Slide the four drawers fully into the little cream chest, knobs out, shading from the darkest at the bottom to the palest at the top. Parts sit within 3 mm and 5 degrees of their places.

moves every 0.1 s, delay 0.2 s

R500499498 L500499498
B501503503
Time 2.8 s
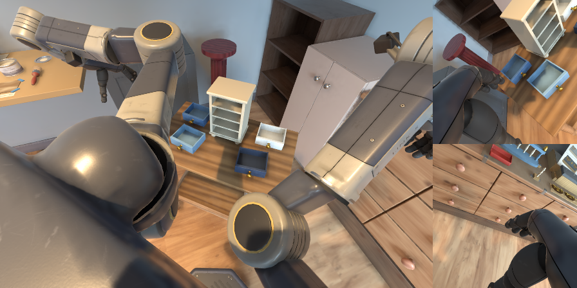C550 R589577318493600506599507510096t515488623i521606624m504606625r487607622l472604602e518572272 L420592386500600500428500430096t515512623i521394624m504394625r487393622l472396602e471544352 E546550

B502510510
B504520520
B505530529
B506539537
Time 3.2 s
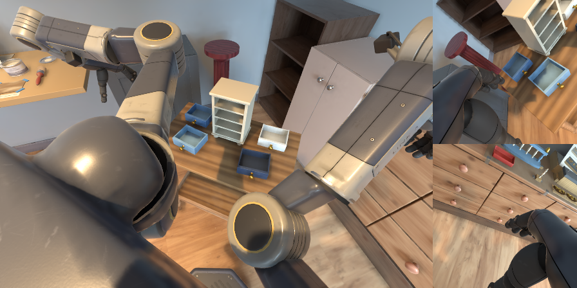C549 R588577318492599506599507510096t515488623i521606624m504606625r487607622l472604602e518571272 L420591386500600500428500430096t515512623i521394624m504394625r487393622l472396602e471544353 E546550

B507546543
B508550548
B508553551
B508553552
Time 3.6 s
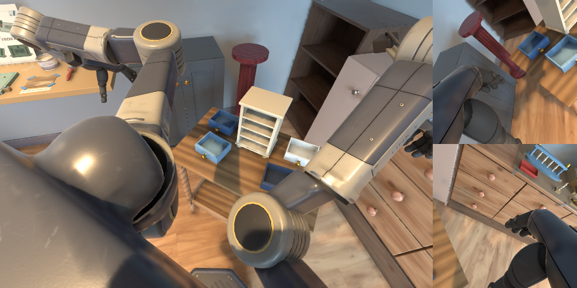C550 R588577318492600506599507510096t515488623i521606624m504606625r487607622l472604602e520571269 L420592386500600500429500430096t515512623i521394624m504394625r487393622l472396602e474544350 E546550

B508552550
B507548547
B507543542
B506536535
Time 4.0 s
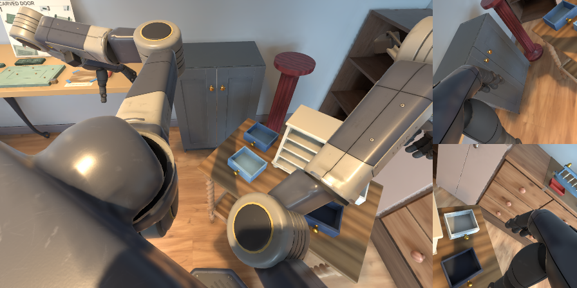C550 R588577318493600506599507510096t515488623i521606624m504606625r487607622l472604602e521571269 L420592385500600500428500430096t515512623i521394624m504394625r487393622l472396602e474544349 E546550

B505527526
B503517517
R502500496 B502508508
hold
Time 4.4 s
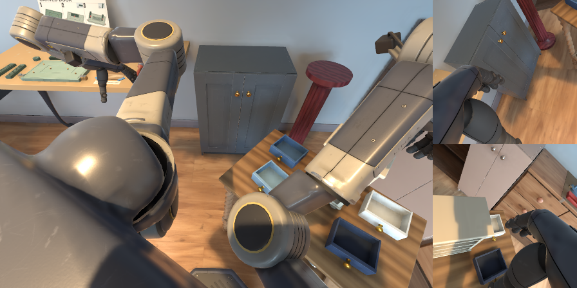C550 R589577317493600506599507510096t515488623i521606624m504606625r487607622l472604602e520571270 L421592385500600499428500430096t515512623i521394624m504394625r487393622l472396602e473544350 E546550

hold
hold
hold
hold
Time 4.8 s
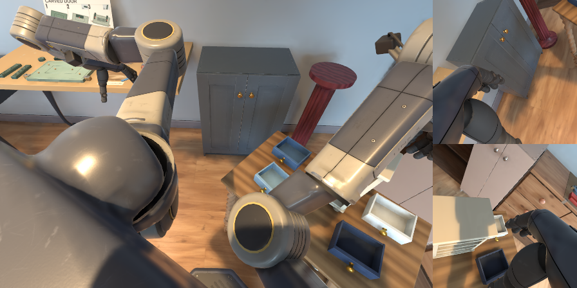C550 R589577318492600506599507510096t515488623i521606624m504606625r487607622l472604602e518572272 L420591385500600500428500430096t515512623i521394624m504394625r487393622l472396602e470544352 E546550

hold
hold
hold
E494500
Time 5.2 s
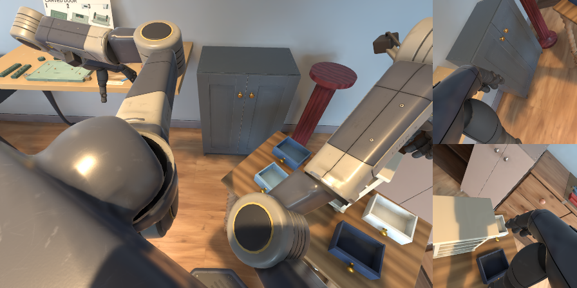C550 R589577318493600506599507510096t515488623i521606624m504606625r487607622l472604602e519572272 L420592385500600500428500430096t515512623i521394624m504394625r487393622l472396602e471544352 E546550

E472499
L499500499 E440498
E407496
E384495
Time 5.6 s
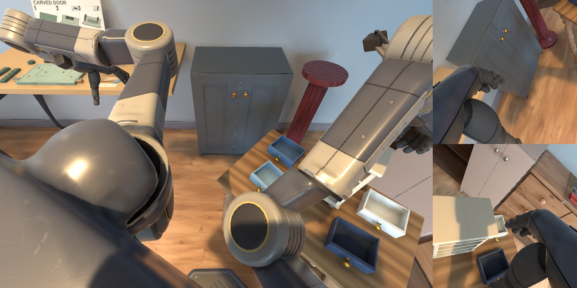C550 R583577323492600506598507516096t515488623i521606624m504606625r487607622l472604602e516572273 L411592380500600500433500426096t515512623i521394624m504394625r487393622l472396602e463544350 E543550

E376495
E385495
E409496
E444498
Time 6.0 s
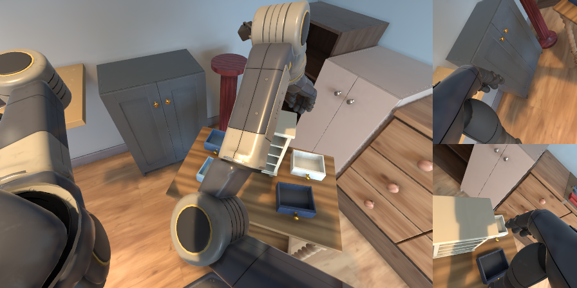C548 R531578351491600501579507561096t515488623i521606624m504606625r487607622l472604602e495572275 L352592321500600500475500403096t515512623i521394624m504394625r487393622l472396602e413545319 E515549

hold
hold
hold
hold
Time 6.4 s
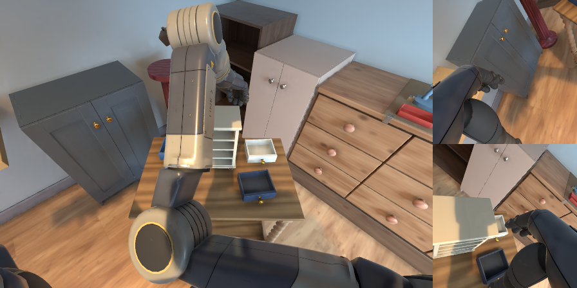C548 R501578355491600499562507578096t515488623i521606624m504606625r487607622l472604602e485572273 L335593281500600500500500400096t515512623i521394624m504394625r487393622l472396602e394545294 E500548

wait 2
R501499502504499500500t500504501i500496501m500496500r500496500l500497502 Lt500496501i500504501m500504500r500504500l500503502
R502498506508499500500t500512501i500488501m500488500r500488500l500491505 Lt500489501i500512501m500512500r500512500l500509505
R504496510512498500500t500511501i500486501m500488500r500488500 Lt500489501i500514501m500512500r500512500
R504495514515497501500t500512500i500489500m500488500r500489500l501491504 Lt500488500i500511500m500512500r500512500l501509504
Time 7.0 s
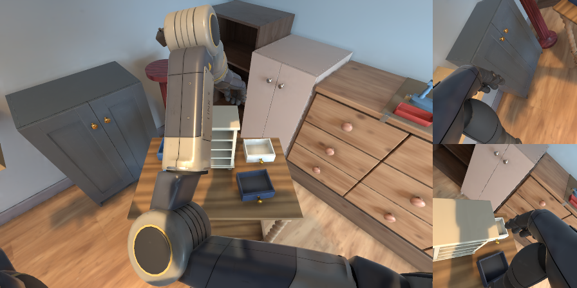C548 R500577357491599504561502580092t515493624i521599626m504601625r488601622l472601604e485574272 L335593281500600500501500400092t515507624i521401626m504399625r488399622l472399604e394545294 E500548

R505495516518497501500t500512500i500489500m500488500r500488500l501490503 Lt500488500i500511500m500512500r500512500l501510503
R506496516519497501500t500512500i500489500m500488500r500488500l500490502 Lt500488500i500511500m500512500r500512500l500510502
R506497516519497501500t500512500i500489500m500488500r500488500l500488501 Lt500488500i500511500m500512500r500512500l500512501
R506497516519496501500t500504500i500499500m500499500r500494500l500495500e507523493 Lt500497500i500501500m500501500r500506500l500506500
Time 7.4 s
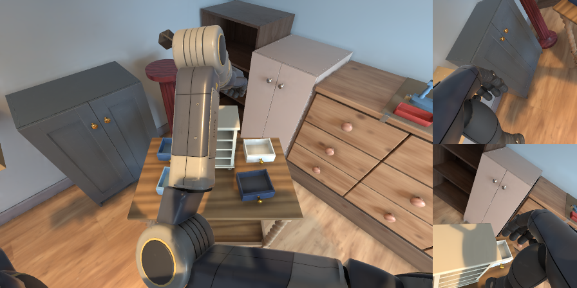C548 R501576364489596525557485581064t515507624i521585626m504587625r488587622l473589609e486580271 L335593281500600500501500400064t515493624i521415626m504413625r488413622l473411609e394545294 E500548

R506498515518496501500t501518498i500492499m500496499r500495500l500495500 Lt501483498i500508499m500504499r500505500l500505500
R507499514518496501500t500503500i500496500m500495500r500497500l500497500 Lt500497500i500504500m500504500r500503500l500503500
R508501515518495502500t500501500m500495500 Lt500498500
R508502515518494502500t500505499i500496499 Lt500493499i500505499m500502500
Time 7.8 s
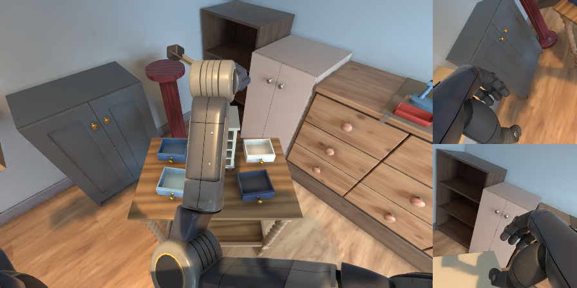C548 R503575372485586550553464577041t516522624i521576625m504579625r488578622l472580609e489590268 L335593281500600500501500400042t516479624i521424625m504421625r488423622l472421609e394545294 E500548

R509503513518494502500t500498500i500500499m500499500 Lt500501500i500500499m500501500
R510505512518494502500i500501500 Li500499500
R512507510518493503500 Li500497501
R514510509517491503500
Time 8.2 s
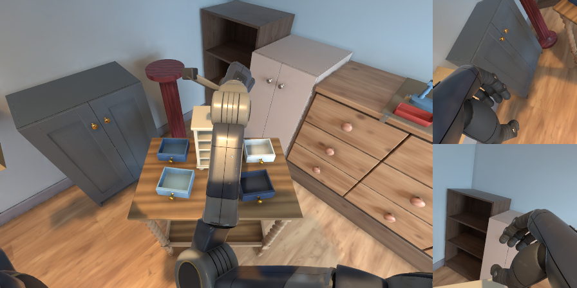C548 R506575380478569569548446569038t515522624i521573625m504575625r488576622l472578609e496603267 L335593281500600500501500400037t515478624i521427625m504424625r488424622l472422609e394545294 E500548

R517513506515490503500
R518517502513488504500
R521522495510486504500
R523527489507484504500e569532489
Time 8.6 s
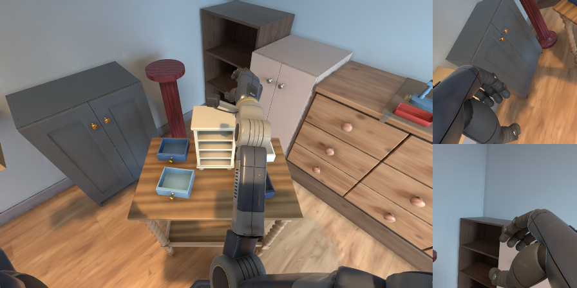C548 R511580384465550579541432561041t515519624i521575625m504575625r488576622l472578609e511618266 L335593281500600500501500400042t515481624i521425626m504425625r488424622l472422609e394545294 E500548

R523533481501483504500e563524483
R522537476496483503500
R519534472493484502500
R518531471491485501500
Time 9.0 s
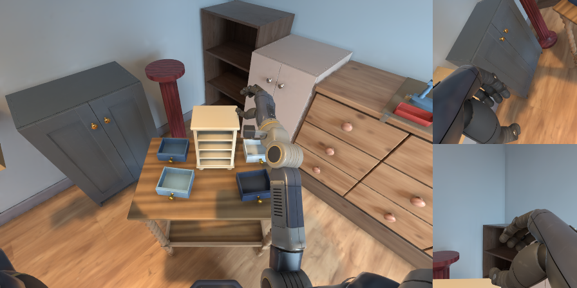C548 R520592378445543572530430565041t515518624i521575625m504575625r488576622l472578609e538631261 L334592281500600500501500400042t515481624i521425626m504425625r488424622l472422609e393545293 E500548

R516529470490485500500
R516528470489485500500
R516528470488486500500
R515529471487487499500
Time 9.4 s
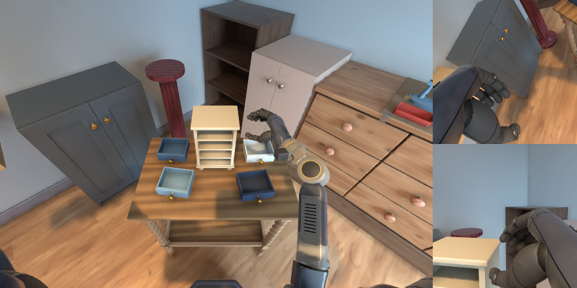C548 R528608364430552548512442581041t515518624i521575625m504575625r488576622l472578609e549634251 L334593281500600500501500400042t515481624i521425626m504425625r488424622l472422609e393545294 E500548

R514528471487487499500
R513527471487487499500
R512525472487488498500
R512523475488489498500
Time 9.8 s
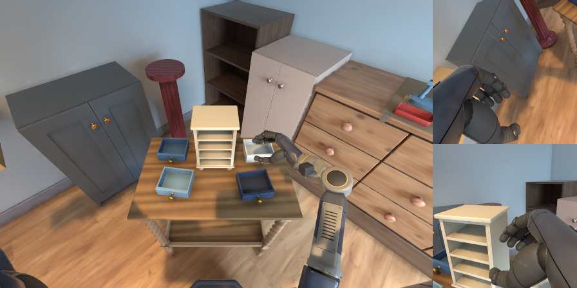C548 R533620352424559527497456590041t515518624i521575625m504575625r488576622l472578609e549634250 L334593281500600500501500400042t515481624i521425626m504425625r488424622l472422609e393545294 E500548

R509518481490491499500
R506512487493494499500
R504506493
R502502497499499500500
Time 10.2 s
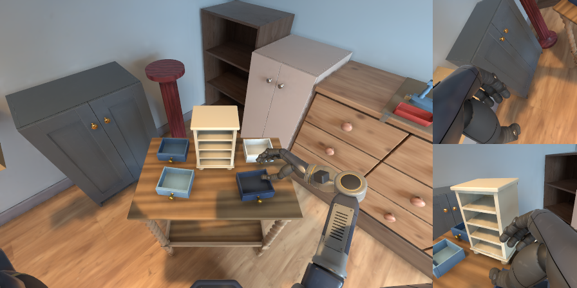C548 R537629341423564506483470594041t515518624i521575625m504575625r488576622l472578609e550634251 L334593281500600500501500400042t515481624i521425626m504425625r488424622l472422609e393545294 E500548

hold
hold
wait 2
R501499499 L502498498
hold
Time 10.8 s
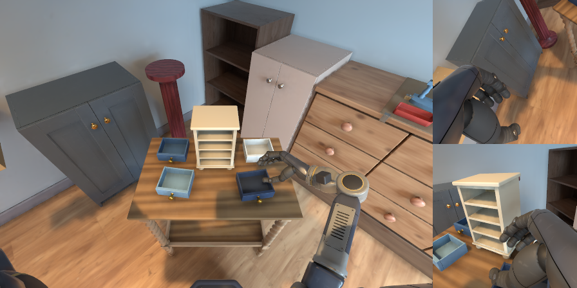C548 R538630340423564504482472594041t515518624i521575625m504575625r488576622l472578609e550634252 L334593281500600500501500400042t515481624i521425626m504425625r488424622l472422609e393545294 E500548

L502498498
hold
hold
hold
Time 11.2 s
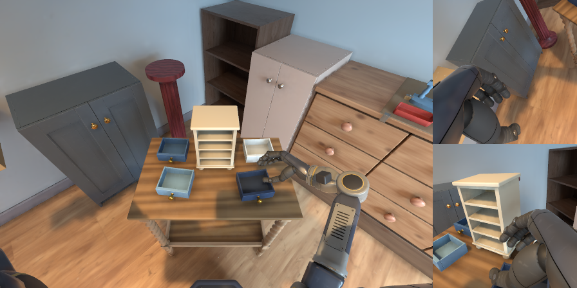C548 R538630340423564504482472594041t515518624i521575625m504575625r488576622l472578609e550634252 L335592280500600500501500400042t515481624i521425626m504425625r488424622l472422609e393545294 E500548

L501500500
L501502504
L500506509500499500500e503511506
L500509514501498500500e505518509
R501500499 L501512520501498501500e507521511
L502514525501498501500e510527513
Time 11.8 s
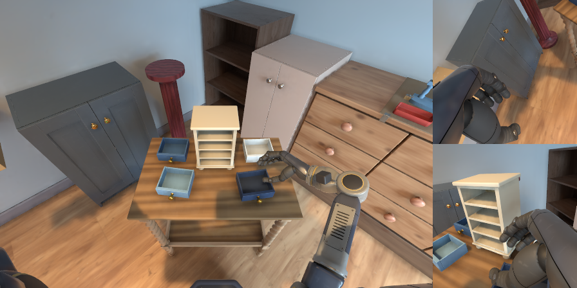C548 R538630340423564504482472594041t515518624i521575625m504575625r488576622l472578609e550634252 L334594283500600500502500400042t515481624i521425626m504425625r488424622l472422609e394547295 E500548

L503517530501498501500e513532515
L506519535502498502500e516536514
L510520541503499502500e521541514
L514521546503500502500e525545512
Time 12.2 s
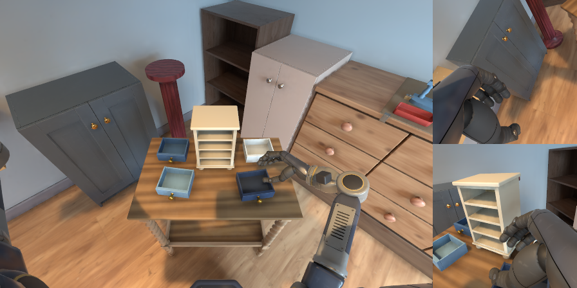C548 R538630340423564504482472594041t515518624i521575625m504575625r488576622l472578609e550634252 L334600294499600501505501400042t515481624i521425626m504425625r488424622l472422609e398558300 E500548

L520522552504502502500e529545510
L526520559506504501500e532546506
L533517565507505500500e533546501
L542513570509506498500e533543497
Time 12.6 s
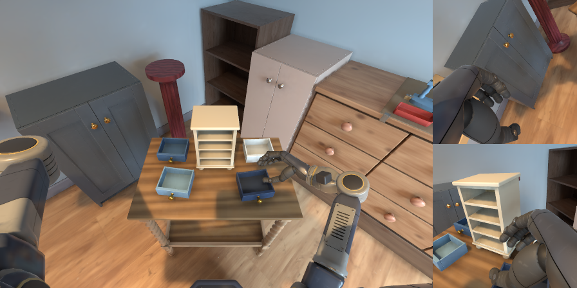C548 R538630340423564504482472594041t515518624i521575625m504575625r488576622l472578609e550634252 L340610315497600505504505400042t515481624i521425626m504425625r488424622l472422609e409577306 E500548

L552510574510507495500e532539493
L563510574511508492500e530536490
L574510572511509488500e528532489
L583509565509509484500e525528487
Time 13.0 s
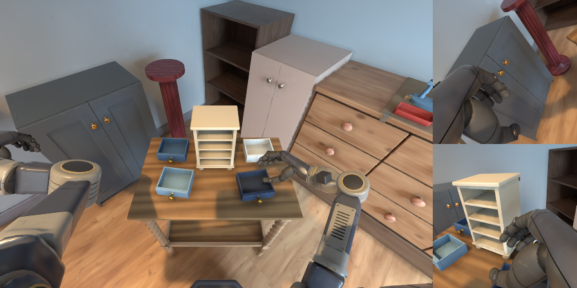C548 R538630340423564504482472594041t515518624i521575625m504575625r488576622l472578609e550634252 L361617350503598518494518402042t515481624i521425626m504425625r488424622l472422609e426599303 E500548

L589510555507509480500e522524486
L591511544505508478500e520522485
L589512533502507477500e518520485
L584513522499507477500e515517486
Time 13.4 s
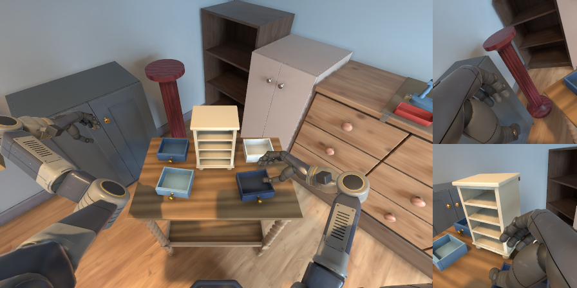C548 R538630340423564504482472594041t515518624i521575625m504575625r488576622l472578609e549634251 L393621375526593527488531406042t515481624i521425626m504425625r488424622l472422609e434608299 E500548

L576512513496506478500e512514487
L566511506495505480500e510512488
L555510502495504483500e508509489
L543508499495503486500e506507491
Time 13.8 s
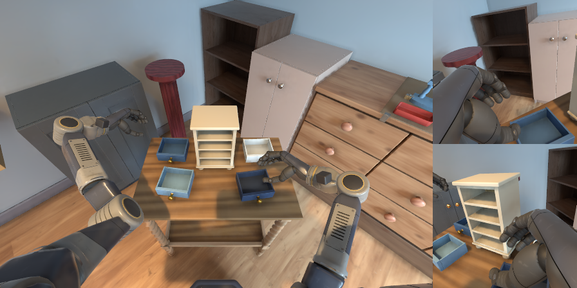C548 R538630340423564504482472594041t515518624i521575625m504575625r488576622l472578609e549634251 L431626387558579521489533406042t515481624i521425626m504425625r488424622l472422609e441616293 E500548

L530505498496502490500e504505494
L518503498498501494500e503503496
L507500499499500497500
hold
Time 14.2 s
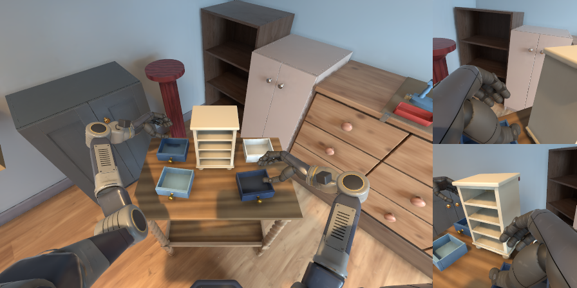C548 R538630340423564504482472594041t515518624i521575625m504575625r488576622l472578609e549634252 L453630387575565511491528404042t515481624i521425626m504425625r488424622l472422609e444619289 E500548

L500499499
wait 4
L498499499
hold
hold
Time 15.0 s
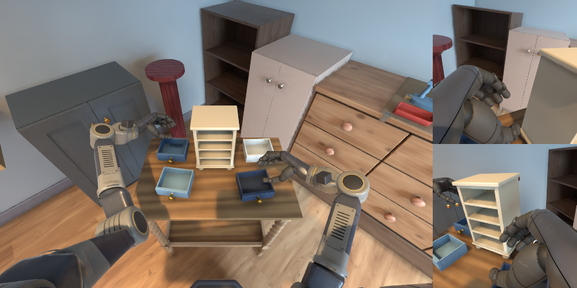C548 R538630340423564504482472594041t515518624i521575625m504575625r488576622l472578609e549634251 L454630387576564511491527404042t515481624i521425626m504425625r488424622l472422609e444620288 E500548

hold
R500500499 L500500499
R500505499e499505502 L500505498e500505500
R500512499e499512502 L500512498e500512500
R500519499e500518501 L501519499e500518500
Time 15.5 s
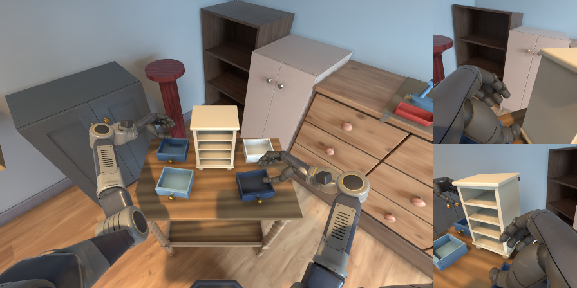C548 R538630340423564504482472594041t515518624i521575625m504575625r488576622l472578609e549635251 L453630387576564511491527404042t515481624i521425626m504425625r488424622l472422609e444620289 E500548

R500524499e500520500 L501524500e500520500
R500524499e500521500 L500523499e500520500
R500521499e501520501 L499521499e500520500
R500519499e501520501 L500519499e500520501
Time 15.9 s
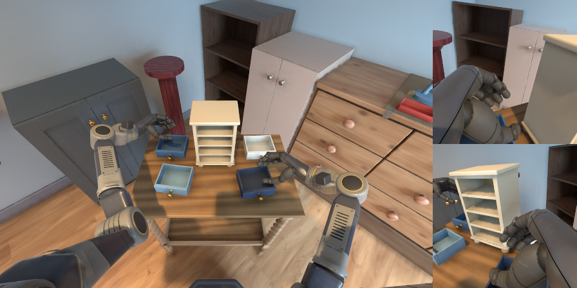C548 R538632340423564504481472594041t515518624i521575625m504575625r488576622l472578609e549635251 L453632387576564511491527404042t515481624i521425626m504425625r488424622l472422609e444621288 E500548

R500520499e500520502 L500520499e500520501
R500520499e500520502 L500520499e500520501
R500519499e500520502 L500519499e499520501
R501518499e500520502 L500518499e499520501
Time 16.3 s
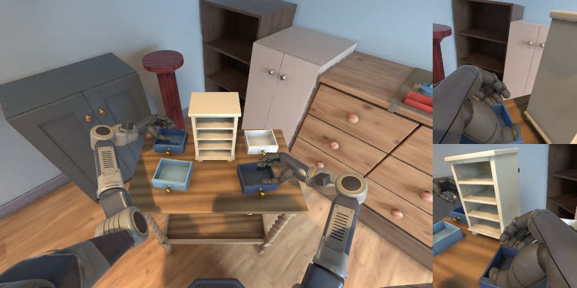C548 R538632340423564504482472594041t515518624i521575625m504575625r488576622l472578609e549634251 L453632387576564511491527404042t515481624i521425626m504425625r488424622l472422609e444620288 E500548

R500517499e500520503 L500517499e500520501
R500513499e500519504 L500513499e500519502
hold
hold
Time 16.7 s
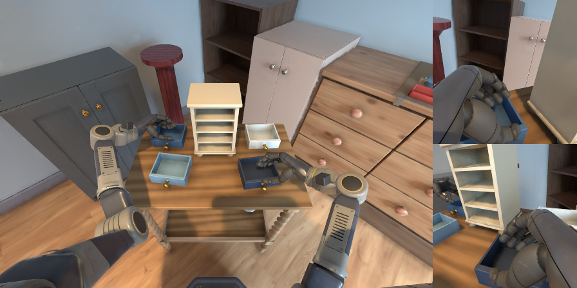C548 R538631340423564504482472594041t515518624i521575625m504575625r488576622l472578609e549634251 L453631387576564511491527404042t515481624i521425626m504425625r488424622l472422609e444620288 E500548

hold
hold
hold
R495507497t500503500i500497500m500497500r500496500l500498500
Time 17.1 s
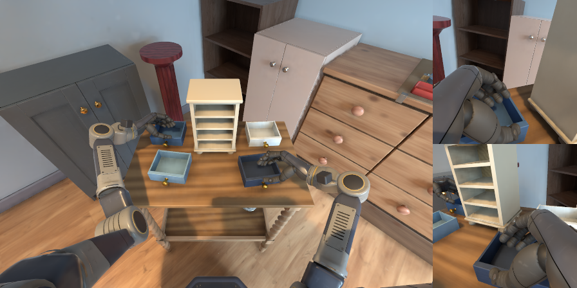C548 R538630340423564504482472594041t515518624i521575625m504575625r488576622l472578609e549634252 L453630387576564511491527404042t515481624i521425626m504425625r488424622l472422609e444619289 E500548

R490514494t500505500i500495500m500495500r500495500l500496500
R487518493m500495500r500495500l500496500
R487519493t500504500i500495500m500495500r500495500l500496500
R491517495t500503500i500495500m500495500r500495500l500496500
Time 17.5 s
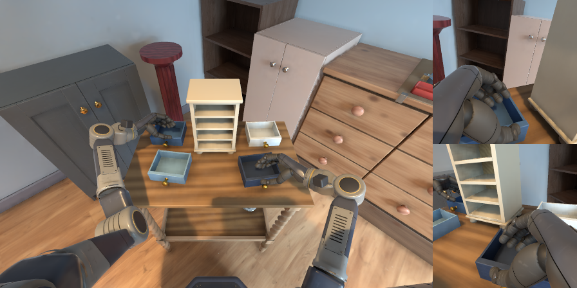C548 R536633339423564504481472594036t515521624i521572625m504572625r488573622l472576609e549634248 L453630387576564511491527404042t515481624i521425626m504425625r488424622l472422609e444619289 E500548

R496514497t500503500i500495500m500495500r500495500l500495500
R499508499t500504500i500495500m500495500r500495500l500495500
Rt500504500i500495500m500495500r500495500l500495500
Rt500504500i500495500m500495500r500495500l500494500
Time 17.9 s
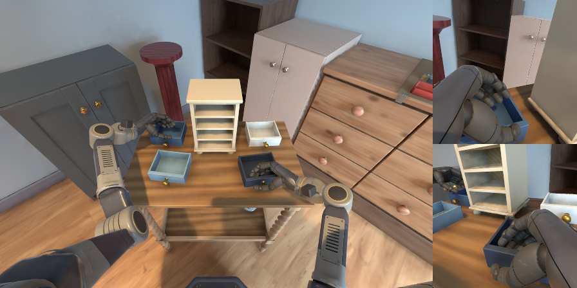C548 R532641337423564504481472594025t515525624i521565625m504565625r488566622l472570609e550634241 L453630387576564511491527404042t515481624i521425626m504425625r488424622l472422609e444619289 E500548

Rt499504500i500499500m500495500r500494500l500494500
Rt499504500i500501500m500495500r500494500l500494500
Rt500504500m500495500r500494500l500494500
Rt500505500m500495500r500494500l500494500
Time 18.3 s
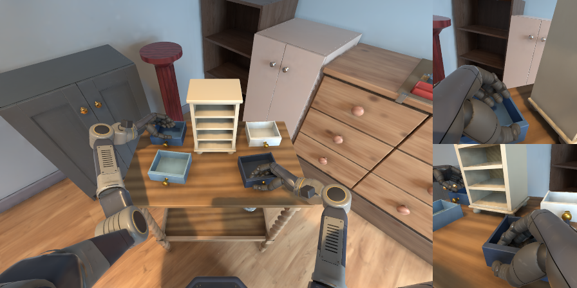C548 R532641337423564504482472594015t515530624i521562626m504559625r488559622l472562609e550634241 L453630387576564511491527404042t515481624i521425626m504425625r488424622l472422609e444619289 E500548

Rt500505500m500500499r500495500l500494500
Rt500505499i500497499m500498499r500499500l500498500
Rt502515494i500491497m500495497r500500499
R500500499499500500500t503525489i499487495m500491496l499501500
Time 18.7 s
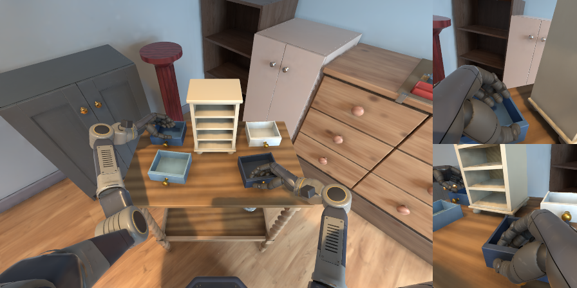C548 R532641337423564504482472594011t515533625i521563626m504556626r487553622l473556610e550634242 L453630387576564511491527404042t515481624i521425626m504425625r488424622l472422609e444619289 E500548

Rt503526488i499487495m501491495r501497498l498500500
Rm501490496r501495498l498499500
R500498499
R499491498502501500500
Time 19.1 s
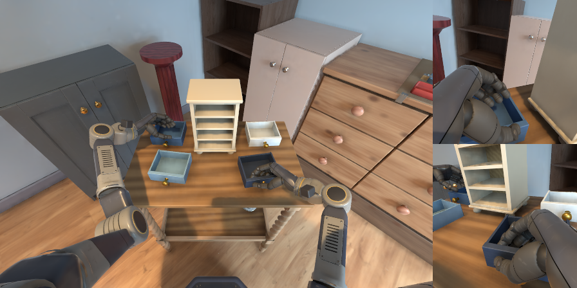C548 R532641337424564503481473594006t515536624i520560624m504556625r487554622l473556610e550634242 L453630387576564511491527404042t515481624i521425626m504425625r488424622l472422609e444619289 E500548

R495484496503502500500l497499500
R480484495505503500500t501521492i500489497m501492496r500497499l500499500
R465488495507503499500t499517494i500489497r500499500
R456493497507503499500t499520492i500487496
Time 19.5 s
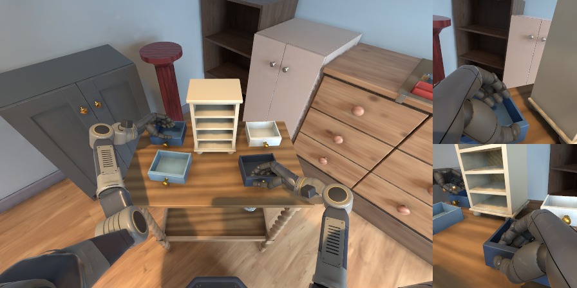C548 R531637337424565506483471594006t517537623i520561625m504555626r488551621l472555610e551634240 L453630387576564511491527404042t515481624i521425626m504425625r488424622l472422609e444619289 E500548

R454497499507504500500t499523490i500486495m500491496
R455499501507504500500t500525489
R457499503507503499500m500491495
R459498504507503499500t499524489
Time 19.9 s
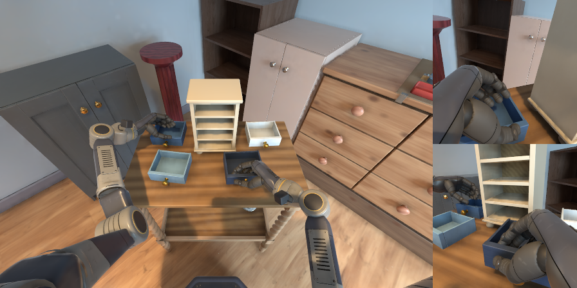C548 R513634336425564516487462591006t517536624i521560625m504555626r488551621l473554610e555633230 L453630387576564511491527404042t515481624i521425626m504425625r488424622l472422609e444619289 E500548

R463499504506503500500
R471499503505502500500
R480498502504502500500
R490498501
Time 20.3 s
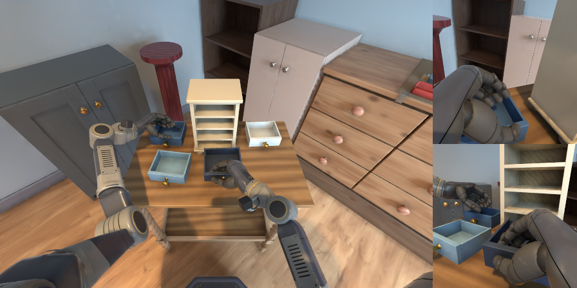C548 R495634338426563525490453588006t517537623i521560625m504555625r488552621l473554610e558633230 L453630387576564511491527404042t515481624i521425626m504425625r488424622l472422609e444619289 E500548

hold
hold
Rt498524490
Rt501523490
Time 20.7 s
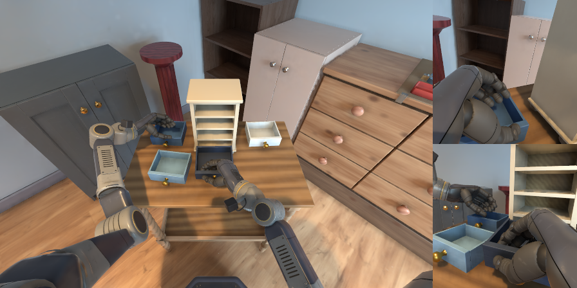C548 R490634339427562529492451587006t517537623i521560625m504555625r488552621l473554610e558633232 L453630387576564511491527404042t515481624i521425626m504425625r488424622l472422609e444619289 E500548

Rt500523490i499489496
hold
Rt499523490
Rt498523490
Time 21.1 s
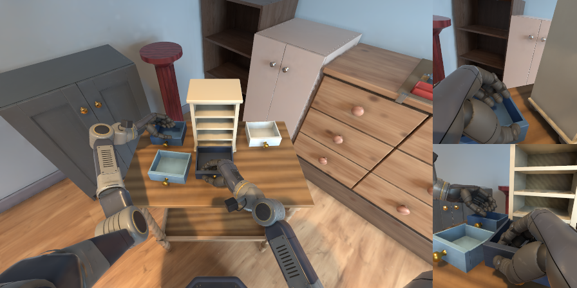C548 R490634339427562529492451587006t517537623i521561625m504555625r488552621l473554610e558633232 L453630387576564511491527404042t515481624i521425626m504425625r488424622l472422609e444619289 E500548

hold
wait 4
R501500504502500499500
R501501509503500499500
R501501510
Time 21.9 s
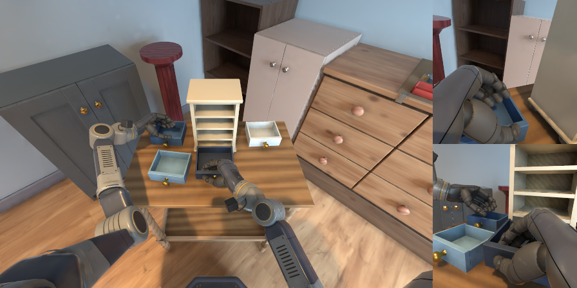C548 R490634340427562529492450586006t517537623i521561625m503555625r488552621l473554610e558633232 L453630387576564511491527404042t515481624i521425626m504425625r488424622l472422609e444619289 E500548

R500501509
R500501507
R500501505
R501501503498500500500
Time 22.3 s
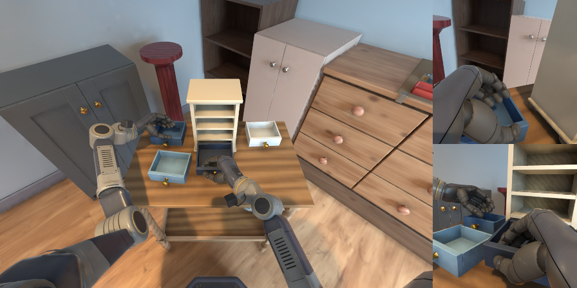C548 R490635344427562530492449585006t517537623i521561625m503555625r488552621l473554610e557634235 L453630387576564511491527404042t515481624i521425626m504425625r488424622l472422609e444619289 E500548

R501500502495500500500
R500496502493500500500
R500493503492500500500
R501493505493501500500
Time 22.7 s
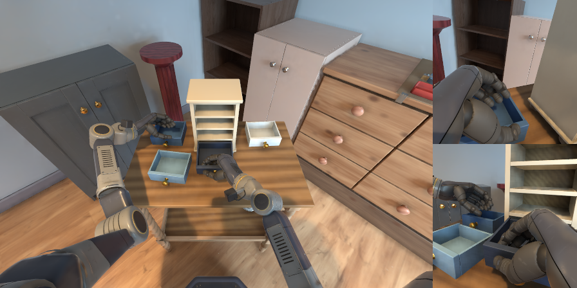C548 R490635345427563527492453588006t516537623i521560625m503555625r488552622l473554610e555634237 L453630387576564511491527404042t515481624i521425626m504425625r488424622l472422609e444619289 E500548

R501493507495501500500
R500495509497500500500
R500496511 L501499499
R501497514
